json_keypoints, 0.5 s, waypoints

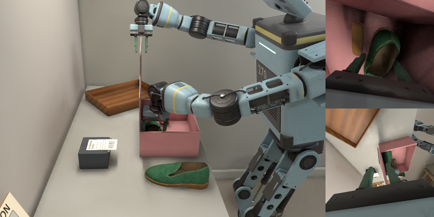R 618 -321 342, 0 40 -92, -100 1 1, 36. L 559 0 59, 8 -13 -99, 100 0 8, 78. Base. Camera 606 1121 713, -7 -90 -43, -100 6 4
{"right": {"points": [618.0, -368.8, 452.1, 645.8, -321.4, 341.8, 589.4, -321.0, 342.2]}, "left": {"points": [548.9, 15.7, 177.7, 608.0, 0.4, 63.3, 509.9, 0.5, 55.0]}, "base": [0.0, 0.0, 0.000]}

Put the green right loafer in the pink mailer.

{"right": {"points": [618.0, -368.8, 451.9, 645.9, -321.4, 341.6, 589.5, -321.0, 341.9]}, "left": {"points": [543.0, 17.8, 235.9, 603.1, 2.2, 122.0, 505.1, 2.4, 112.8]}, "base": [-0.1, 0.0, 0.000]}
